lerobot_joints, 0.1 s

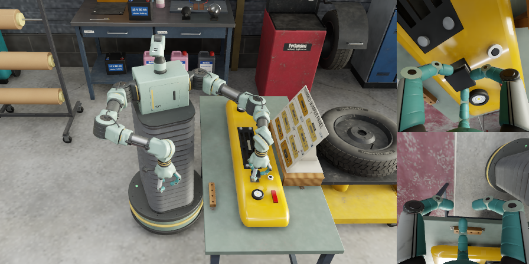R joints 103 25 -107 86 -106 95 73, 555 -132 128, 0 0 -100, -71 70 0, 38, tips 0 -27 133, 23 14 133, -23 14 132. L joints 85 38 -81 65 -134 115 60, 613 320 98, 0 0 -100, 32 95 0, 39, tips 0 23 130, 28 -11 133, -27 -11 133. Torso joints 322. Base. Camera 1612 -380 1382, -71 27 -65, 34 94 2
{"right_j1.pos": 102.9, "right_j2.pos": 25.4, "right_j3.pos": -107.1, "right_j4.pos": 85.6, "right_j5.pos": -106.3, "right_j6.pos": 95.4, "right_j7.pos": 73.0, "right_grip.pos": 27, "right_thumb_x.pos": 0.0, "right_thumb_y.pos": -27.0, "right_thumb_z.pos": 132.6, "right_index_x.pos": 23.3, "right_index_y.pos": 13.6, "right_index_z.pos": 132.8, "right_middle_x.pos": -23.3, "right_middle_y.pos": 13.6, "right_middle_z.pos": 132.4, "left_j1.pos": 85.4, "left_j2.pos": 37.9, "left_j3.pos": -81.2, "left_j4.pos": 65.2, "left_j5.pos": -134.0, "left_j6.pos": 114.7, "left_j7.pos": 60.4, "left_grip.pos": 28, "left_thumb_x.pos": 0.0, "left_thumb_y.pos": 23.0, "left_thumb_z.pos": 130.3, "left_index_x.pos": 28.0, "left_index_y.pos": -11.3, "left_index_z.pos": 133.5, "left_middle_x.pos": -27.5, "left_middle_y.pos": -11.5, "left_middle_z.pos": 133.4, "t1.pos": 321.9, "forward.pos": 0.0, "left.pos": 0.0, "turn_left.pos": 0.0}

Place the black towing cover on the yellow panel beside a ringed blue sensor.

{"right_j1.pos": 102.9, "right_j2.pos": 25.4, "right_j3.pos": -107.1, "right_j4.pos": 85.6, "right_j5.pos": -106.3, "right_j6.pos": 95.4, "right_j7.pos": 73.0, "right_grip.pos": 27, "right_thumb_x.pos": 0.0, "right_thumb_y.pos": -27.0, "right_thumb_z.pos": 132.6, "right_index_x.pos": 23.5, "right_index_y.pos": 13.7, "right_index_z.pos": 132.9, "right_middle_x.pos": -23.4, "right_middle_y.pos": 13.8, "right_middle_z.pos": 132.3, "left_j1.pos": 85.4, "left_j2.pos": 37.9, "left_j3.pos": -81.2, "left_j4.pos": 65.3, "left_j5.pos": -134.0, "left_j6.pos": 114.8, "left_j7.pos": 60.5, "left_grip.pos": 17, "left_thumb_x.pos": 0.0, "left_thumb_y.pos": 18.2, "left_thumb_z.pos": 127.4, "left_index_x.pos": 9.1, "left_index_y.pos": -5.5, "left_index_z.pos": 123.8, "left_middle_x.pos": -7.5, "left_middle_y.pos": -7.3, "left_middle_z.pos": 123.4, "t1.pos": 321.9, "forward.pos": 0.1, "left.pos": 0.1, "turn_left.pos": 0.0}
